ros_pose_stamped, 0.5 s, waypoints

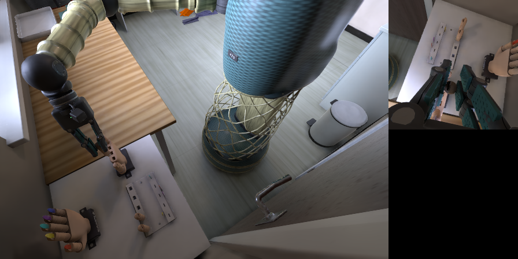R 801 101 259, 1 50 -86, 100 -1 1, 19. Base. Camera 672 472 759, -26 -45 -86, -85 53 -2
pose: {position: {x: 0.8011, y: 0.1005, z: 0.2595}, orientation: {x: -0.686, y: -0.679, z: -0.188, w: 0.181}}
gripper: {position: 0.0189}
base: {forward: 0.0000, left: 0.0000, turn_left: 0.000}

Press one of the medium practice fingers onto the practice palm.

pose: {position: {x: 0.7970, y: 0.0505, z: 0.2358}, orientation: {x: -0.681, y: -0.686, z: -0.182, w: 0.181}}
gripper: {position: 0.0004}
base: {forward: 0.0003, left: 0.0000, turn_left: 0.000}
